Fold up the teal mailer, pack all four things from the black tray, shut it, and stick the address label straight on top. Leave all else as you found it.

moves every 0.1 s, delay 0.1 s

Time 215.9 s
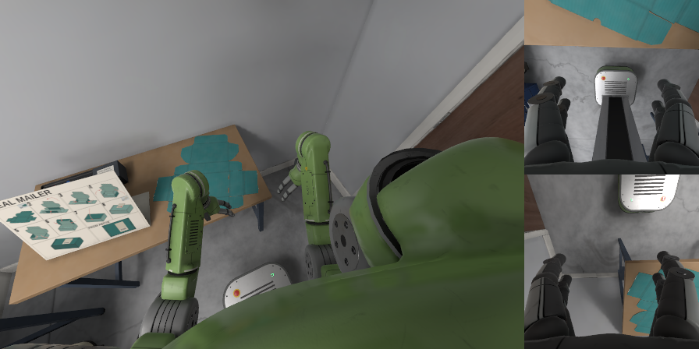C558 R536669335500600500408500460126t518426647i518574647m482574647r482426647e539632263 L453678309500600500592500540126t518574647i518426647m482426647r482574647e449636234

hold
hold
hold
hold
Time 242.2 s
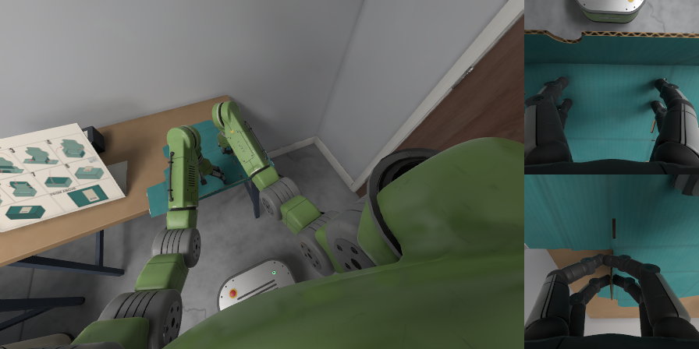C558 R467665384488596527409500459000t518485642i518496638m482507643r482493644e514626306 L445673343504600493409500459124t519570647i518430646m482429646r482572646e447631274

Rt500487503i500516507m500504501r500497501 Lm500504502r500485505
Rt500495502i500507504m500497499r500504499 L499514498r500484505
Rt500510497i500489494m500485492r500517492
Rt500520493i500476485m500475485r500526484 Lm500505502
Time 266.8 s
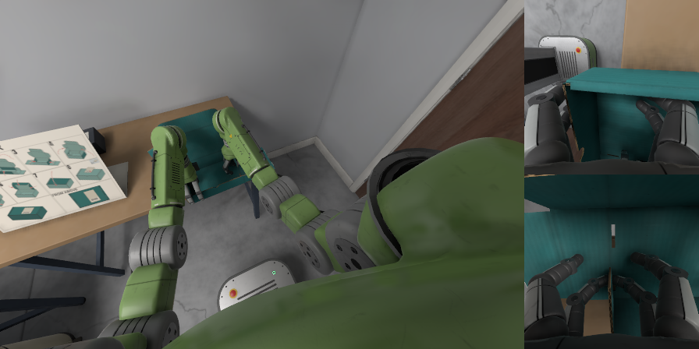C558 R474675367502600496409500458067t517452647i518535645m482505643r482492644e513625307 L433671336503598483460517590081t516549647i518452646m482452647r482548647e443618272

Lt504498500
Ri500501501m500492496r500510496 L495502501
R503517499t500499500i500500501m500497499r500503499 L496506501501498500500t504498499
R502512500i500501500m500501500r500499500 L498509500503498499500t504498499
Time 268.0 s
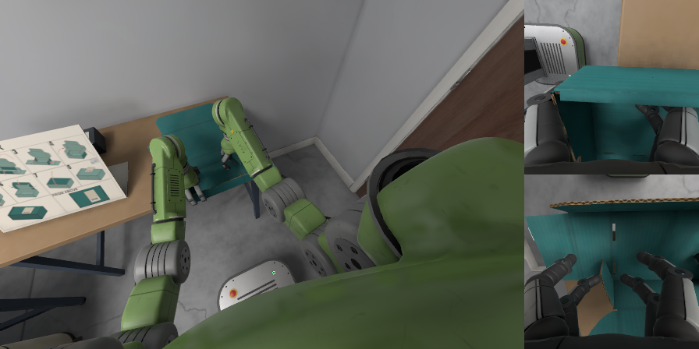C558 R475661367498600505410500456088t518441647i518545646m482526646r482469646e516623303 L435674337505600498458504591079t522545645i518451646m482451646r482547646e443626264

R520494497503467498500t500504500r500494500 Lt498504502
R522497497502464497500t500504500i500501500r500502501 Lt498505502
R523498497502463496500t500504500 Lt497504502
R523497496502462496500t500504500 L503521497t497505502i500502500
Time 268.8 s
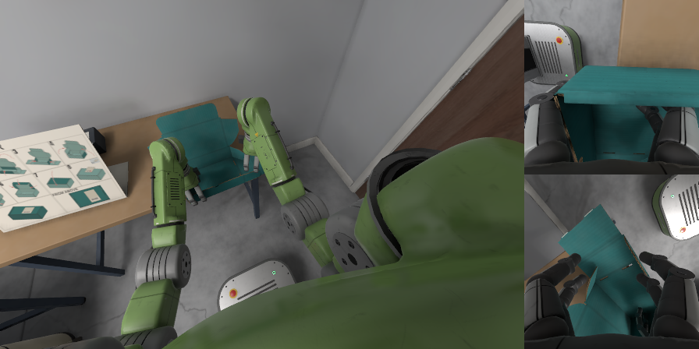C558 R494654362495599512491512401082t518449647i518548647m482547647r482452647e528620291 L435674337504600501458501591080t520548647i518453647m482452646r482548647e444627263

R512499499501478498500
R503501502 Lt496503500
R499502503 Li500501500
Lt496502500i500500501
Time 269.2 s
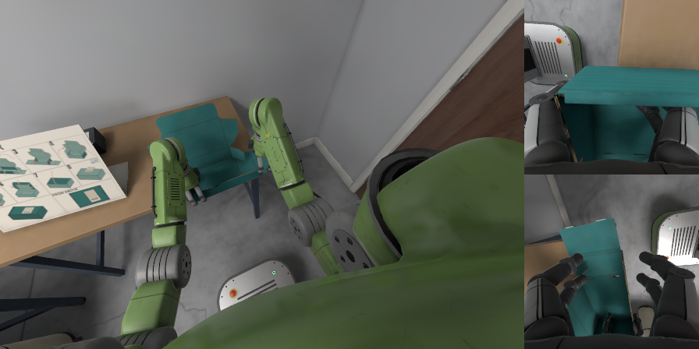C558 R500653360494599512525514404080t518452647i518548647m482547647r482452647e531618287 L434675337503600501457501590081t519549647i518453647m482452646r482548647e444627263

Lt497501501i500499500m500499500
hold
Lt498500501
R499502503 Lt498500502i500501500
Lt498499502
R499501503 Lr500504501
hold
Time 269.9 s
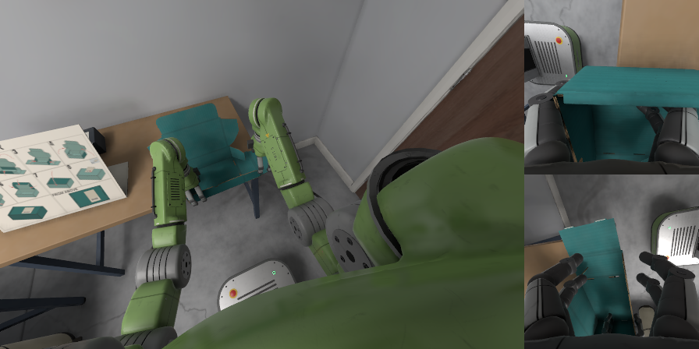C558 R500653360494599512525513404080t518452647i518548647m482547647r482452647e531618287 L435675337503600501457501590082t518549647i518452647m482452646r482548646e444627263

Lt499499501
R498512503498500499500 Lm500500501
R498531505494500497500 Lt499498501i500502500
R498545506492499496500
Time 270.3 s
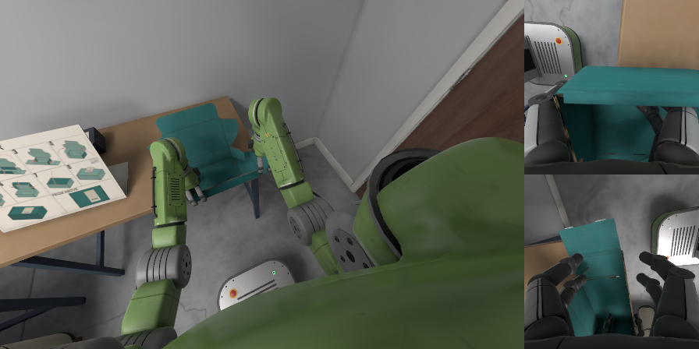C558 R500653361494599512525513404080t518452647i518548647m482547647r482452647e531619288 L435675337503600501457501591082t518549647i518452647m482452646r482548647e444628263

R498548506491499496500 Lm500501500
R496538510493500496500
R492520517497500498500 Lt500497501m500502500r500505501
R489505522499500501500
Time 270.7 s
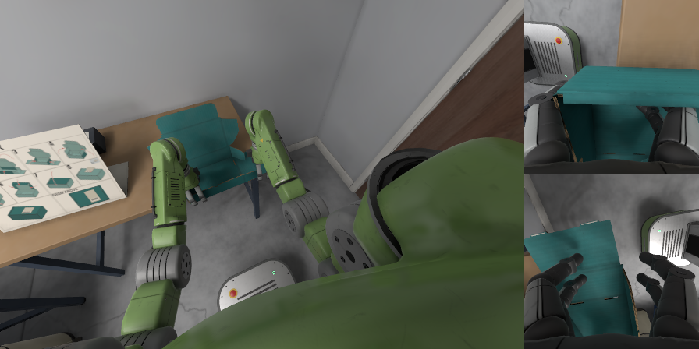C558 R499673363501600499526499403080t518452647i518548647m482547647r482452647e528623294 L435675337503600501458501591081t518549647i518452647m482451647r482548647e444628263

R488496523499499504500 Li500501500
R486492520498498507500
R481493515497496510500 Lm500501499
R475496506497494511500 Lt499497501
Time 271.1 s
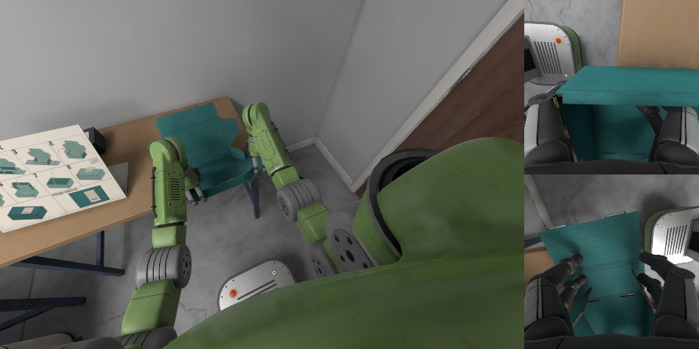C558 R494672371496600496527497404080t518452647i518548647m482549647r482452647e525620303 L435675337503600501458501591081t518549647i518453646m482452647r482548647e444628263

R472498496498492509500
R470500491499492507500
R468501489499493504500 Lt500496501
R469501489500495502500 Li500500501
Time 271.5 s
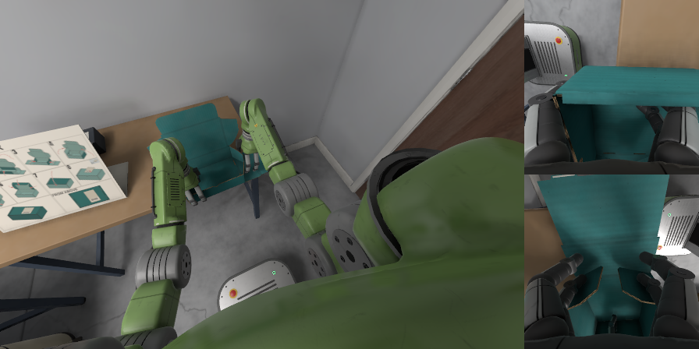C558 R484670371484598492537499407080t518452647i518548647m482548647r482452647e523620306 L434675337504600501458501591081t518549647i518452646m482453646r482548647e444628262

R473501490501498500500
R475501491501500499500m500500499 Lm500499500r500505500
R476501492501500498500 Lm500499501
R482501495500500498500m500501499 Li500502500
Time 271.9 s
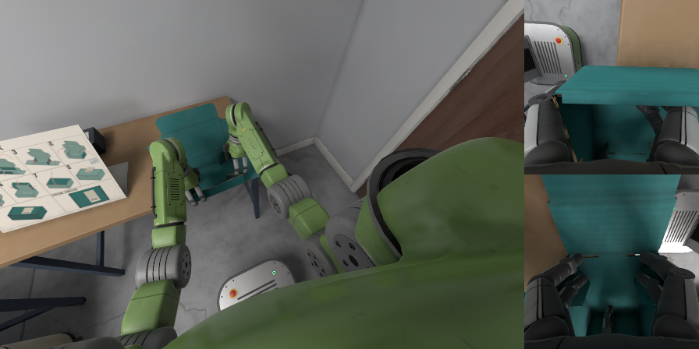C558 R472670366483598492542500409080t518452647i518548647m482547647r482453647e518620304 L434675337504600501458501591082t519549647i518451647m482453646r482548647e444628262

R492502498m500502500 Lr500505501
hold
R499501502m500502500 Lt499496502i500502500m500501500
R509501506500500501500m500502500
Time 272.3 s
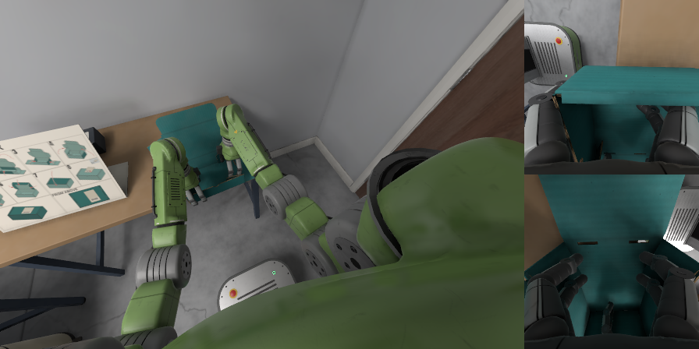C558 R467670364485598492542499409080t518452647i518548647m482547646r482453647e516620304 L435675337503600501458501591081t519549646i518451647m482451647r482548646e444627263

R528500514499500502500 Lt499495502
R541498519500500502500r500498500 Lt499495501m500501500
R543497521502500500500m500502501 Li500502500
R543496518505501497500m500501500r500499500
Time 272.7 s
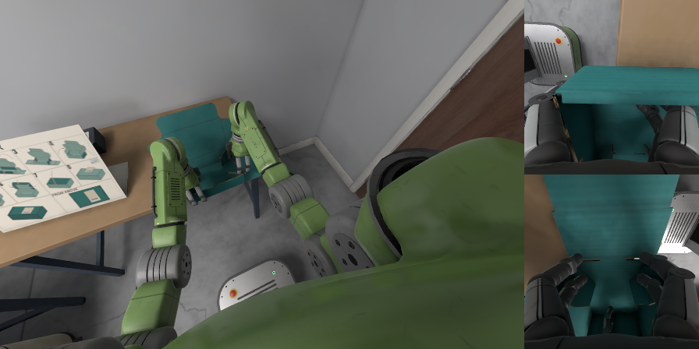C558 R477669368482598492542501409080t518452647i518548647m482548646r482452647e521620305 L435675337503600501458501591081t519548647i518452647m482452647r482548647e444627263

R543495514510501496500m500499500
R542497508514503496500r500501500 Lr500506500
R538499502515505498500 Li500501500
R532502497514508500500
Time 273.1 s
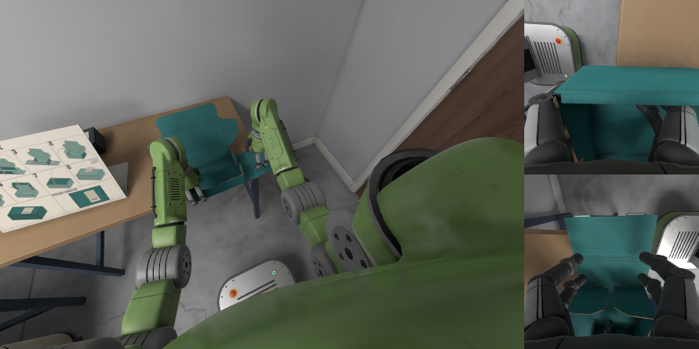C558 R494667373485599504541510409080t518452647i518548647m482549646r482451647e529623299 L435675337503600501458501591080t519548647i518452647m482452647r482548647e444627262

R524506493512511502500 Lt498495501
R519508491511513504500
R518508491511513505500
R519508491511513505500
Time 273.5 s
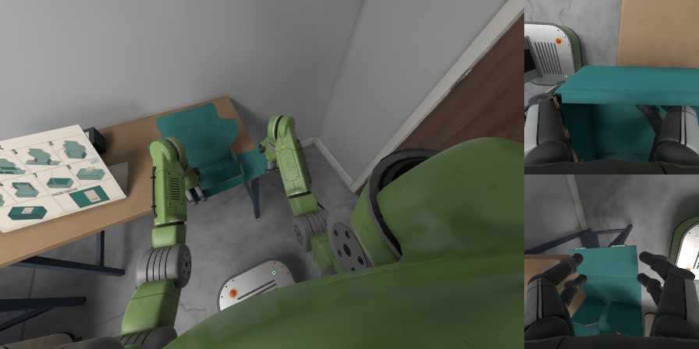C558 R507668372486596526528529408080t518452647i518548647m482548646r482452647e535631283 L434675337503600501458501591080t519548647i518453646m482452647r482548647e444627263

R519509491510514505500
R515511494509512504500
R509515499507509503500 Li500501500
R503517506504506502500 Li500499500
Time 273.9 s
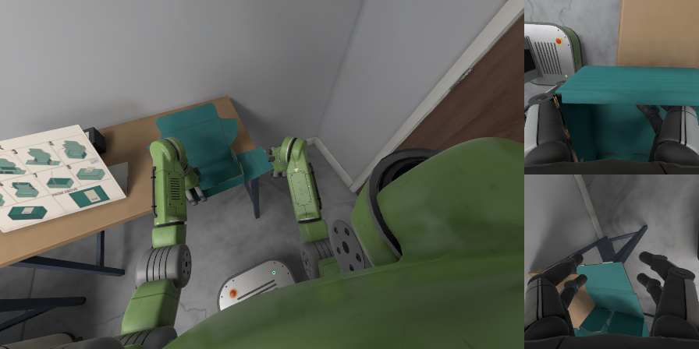C558 R517671367486588546504547412080t518452647i518548647m482548646r482452647e540637267 L434675337503600501458501591080t519548647i518453646m482452647r482548647e444627263

R496515514
R491511519
R489507521
R491503518
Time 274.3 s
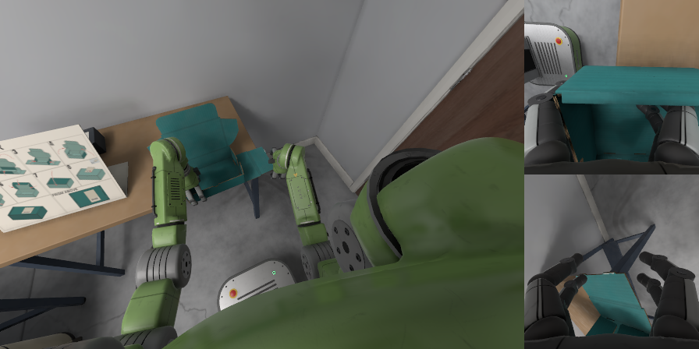C558 R516677372487586550499550414080t518452647i518548647m482548646r482452647e539639267 L435675337503600501458501591081t519548647i518452646m482452647r482548647e444627263

R495501510 Li500501500
hold
hold
Lt498494500
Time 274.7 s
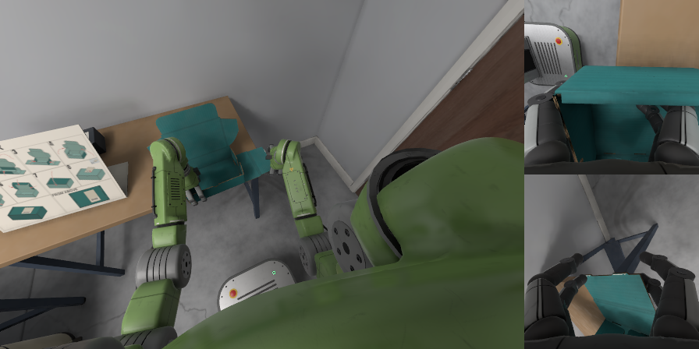C558 R514677376487586550499550413080t518452647i518548647m482548646r482452647e538639272 L435675337503600501458501591081t519548647i518452646m482452647r482548647e444627263

hold
R499495501
R498483500500500501500 Lt498494501i500501501
R496474499500500502500
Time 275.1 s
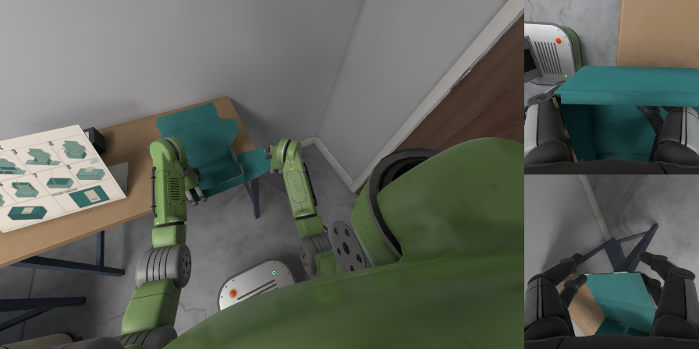C558 R514675376486586550499550414080t518452647i518548646m482548646r482452647e539639272 L435675337504600501458501591081t519548646i518452646m482452647r482548646e444627263

R494472498499501502500
R491471497497501503500
R487472496496502505500 Lm500500499
R483476493495502506500
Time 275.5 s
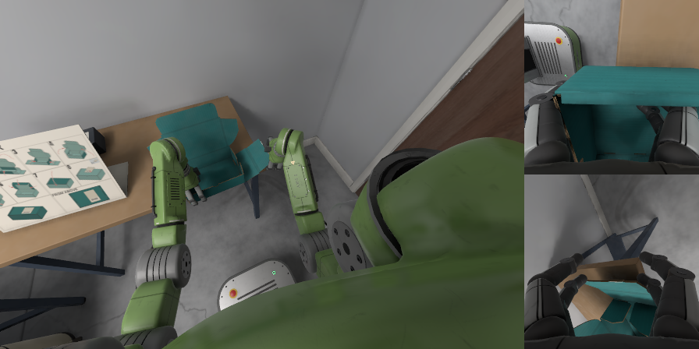C558 R511662374483586549495549413080t518452647i518548646m482548646r482452647e538636273 L434675337504600501458501591081t519548646i518451647m482452647r482548646e443627263

R479481490494501506500 Lt498493502i500502500
R475487488495499505500e498491502 Le497502506
R473493488497496503500 Lm500500501r500505501
R474497486499492501500
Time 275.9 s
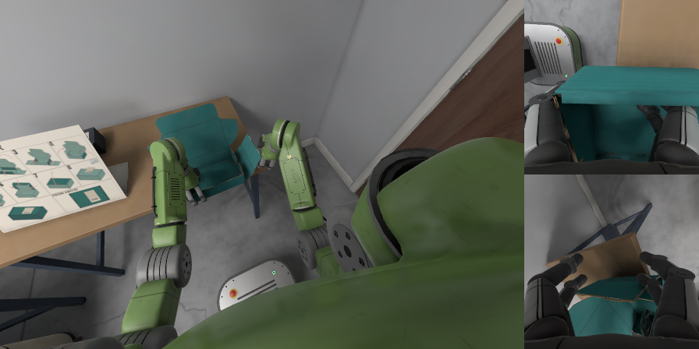C558 R502655369476587543492543410080t518452647i518548646m482548646r482452647e537633276 L434675337503600501458501591081t518548647i518452647m482452646r482548646e443628263

R477498483501489500500
R481498481503488499500
R484498480503488498500m500501501
R485498480504488497500
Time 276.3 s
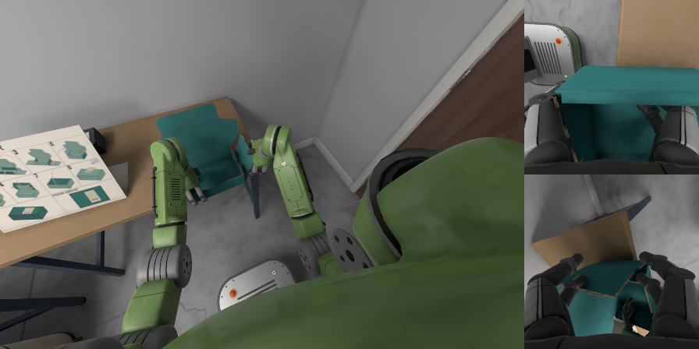C558 R494653361471586542505545411080t518452647i518548646m482547646r482452647e537633272 L435675337503600501458501591080t518548647i518452647m482452647r482548647e444628263

R485498481504488497500m500501500 Li500501500
R484498482504490497500m500500499
R484498482504492497500
R483499483504493498500
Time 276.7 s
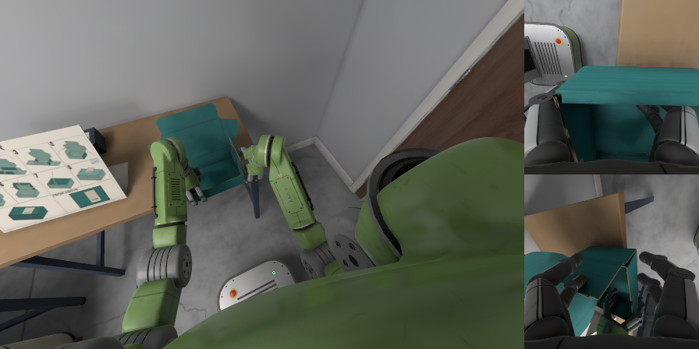C558 R486652351468585542523550417080t518452647i518548647m482548647r482451647e539633266 L435675337503600501458501591080t518548647i518452647m482452647r482548647e444628263

R481501486503495499500
R480504488501497499500
R478507490 Lt498493501
R478510494r500502500
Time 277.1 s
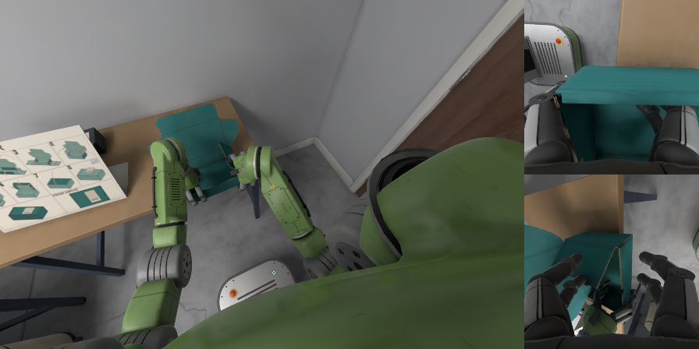C558 R479652344467584544529553420080t518452647i518548646m482548646r482451647e541634263 L434675337503600501458501591080t518548647i518452647m482452647r482548647e443628263

R480514497
R483515504 Lr500504501
R485511513r500502500 Li500501499
R487509518498499498500
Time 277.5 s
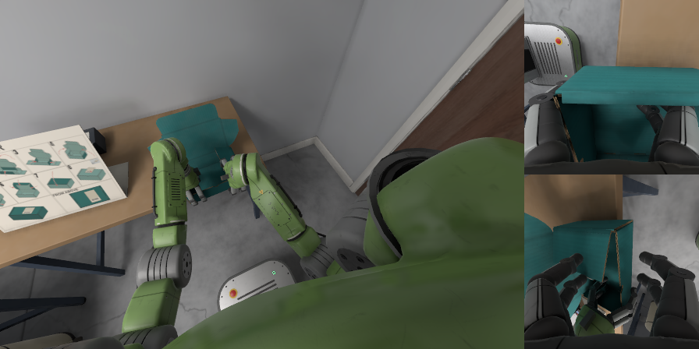C558 R471657344467584544529553420080t518452647i518548646m482548646r482452646e540635265 L435675337503600501458501591080t518548647i518452647m482452647r482549647e444628263

R488509517494499496500
R490510514490499493500 Lt498492500r500504500
R493509510487498490500 Li500500501
R495509508485498489500
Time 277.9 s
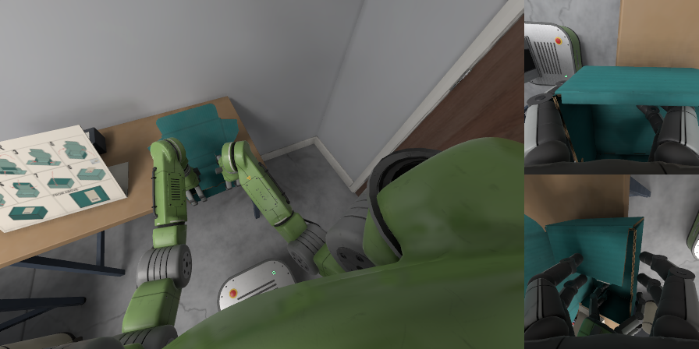C558 R467660349473590534534542416080t518452647i518548646m482548646r482452646e532634274 L435675337503600501458501591080t518548647i518453646m482452647r482548647e444628263

R496509506485499488500 Lt498493501i500500501
R497510506485499487500 Lr500504501
R498510506485499487500r500499500
R498512505485499487500
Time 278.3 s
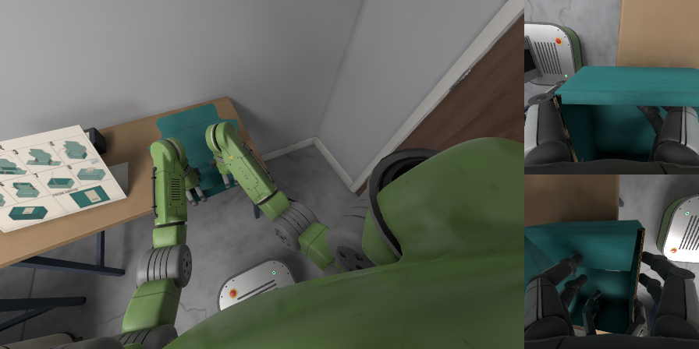C558 R466663351490599513541516410080t518452646i518548646m482548646r482453646e521626287 L435675337503600501458501591081t518548646i518451647m482452647r482549646e444628263

R498514504485500487500
R499516504486500487500 Lm500500499
R501519505488501489500t501501500 Lr500503501
R504516506492501493500 L502514498489500497500i500502500
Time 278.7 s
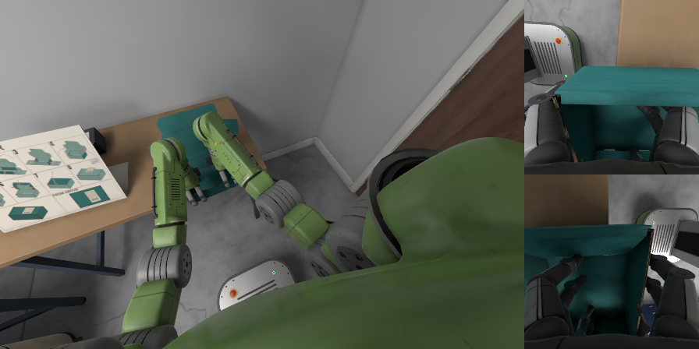C558 R466669351508599492542489410080t518451646i518548647m482548646r482452646e512617298 L435675337504600501458501591081t518548646i518451647m482452646r482548646e444628263

R508508506t501501500 L502502502482500500500
R511502506499500499500 L501494504482500501500m500500501
R513500506 L501491502t501500500
R512499505 L498492498495500499500t502505500
